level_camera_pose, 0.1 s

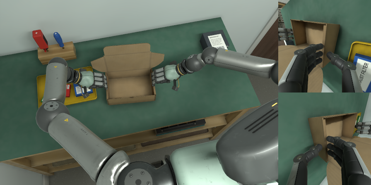R 88 1097 560, -68 73 0, -73 -68 -7, 12, tips 0 -16 145, 23 14 146, 0 14 147, -23 14 147. L -181 1092 534, 64 76 13, -75 65 -9, 9, tips 0 14 144, 23 -13 146, 0 -12 146, -23 -13 146. Base. Camera 2004, 0 91 41, 100 0 0
R522774390432573500427432493012t500500500i500500500m500500500r500500500 L455773384564576513425565491009t500500500i500500500m500500500r500500500 B500500500

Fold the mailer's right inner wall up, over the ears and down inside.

L455774384566574514427567491010t500501501i500499500m500498500r500499500
